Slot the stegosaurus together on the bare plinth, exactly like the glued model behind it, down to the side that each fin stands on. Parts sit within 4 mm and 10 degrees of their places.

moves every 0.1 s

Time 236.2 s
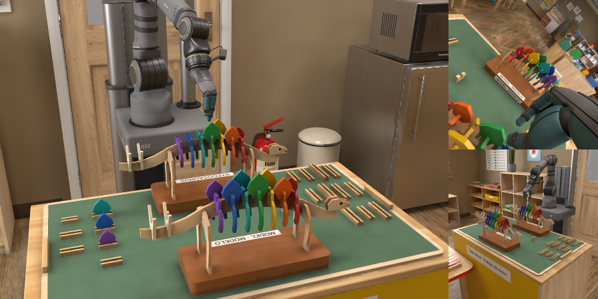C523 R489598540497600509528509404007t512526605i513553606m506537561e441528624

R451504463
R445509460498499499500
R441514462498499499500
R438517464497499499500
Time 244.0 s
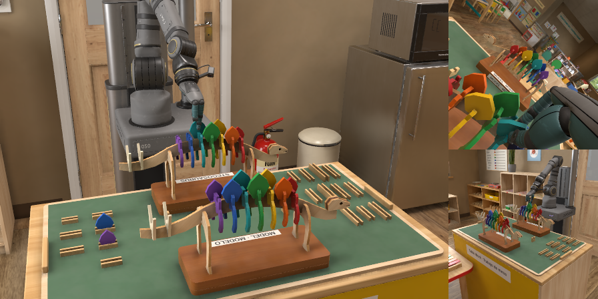C523 R483609548504599489525488404000t513529605i514543605m506537556e441530640

Rt500499500
R499500499500500500500t500498500i500501500
Rt500498500i500503501
R500498499t500498500i499505501
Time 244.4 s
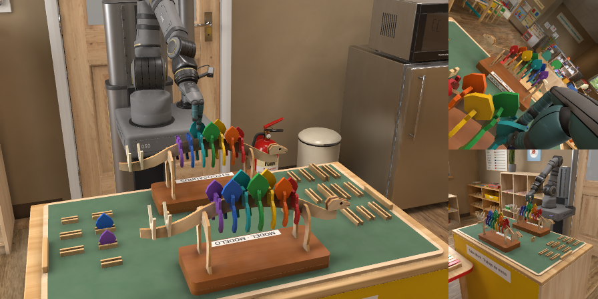C523 R483609548504599489525488404002t513526605i514543605m506537556e441530640

R500492500t500494499i498513500m500500502
R500485500t500497499i498511500m500500504
R500476500t500500499i499507499m500500505
R499472498t500503500i500502499m500500502
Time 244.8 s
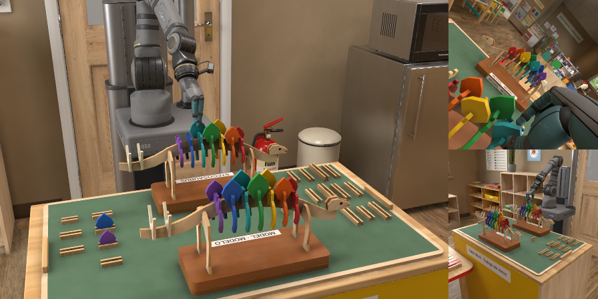C523 R483605548504599489525488404010t513523604i513554606m506537560e440530642

R496475493m500500502
R492483485
R485493472501500499500
R478502459502499498500m500500501
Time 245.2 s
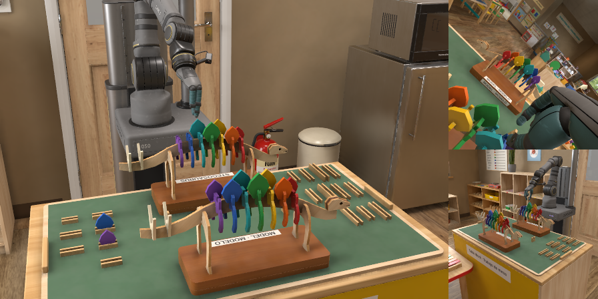C523 R481599545504599489525489404008t513525605i513553605m506537561e438530641

R470509450503498497500
R464515445503498497500
R459519445503498497500
R456522446503498497500
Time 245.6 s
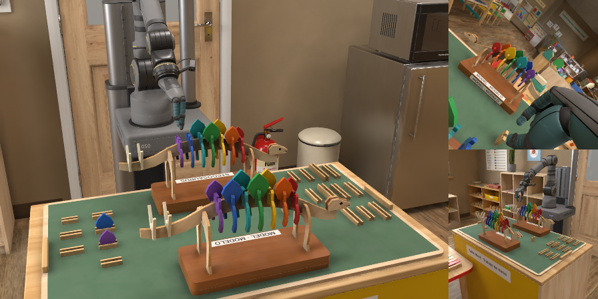C523 R473602531508599493527491404008t513525605i513554605m506537562e439528625

R454525449504498496500
R452526451504498496500
R450528455503498496500
R449531459503497495500
